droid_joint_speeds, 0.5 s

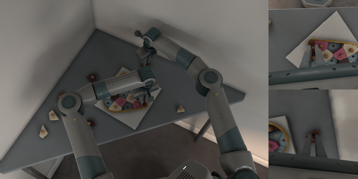R joints 91 4 -94 43 -88 82 9, 812 -39 28, 9 5 -99, 51 -86 0, 13. L joints 89 19 -89 99 89 -91 95, 580 18 39, 0 0 -100, -26 97 0, 13. Torso joints 601. Base. Camera 7 197 1374, 43 -10 -90, -17 -98 2

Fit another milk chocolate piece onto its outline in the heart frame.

[0.00, 0.00, 0.00, -0.01, 0.00, 0.01, -0.01, 0.93, 0.00, 0.00, 0.00, 0.00, 0.01, 0.00, 0.01, 0.80, 0.000, 0.000, 0.000, 0.000]
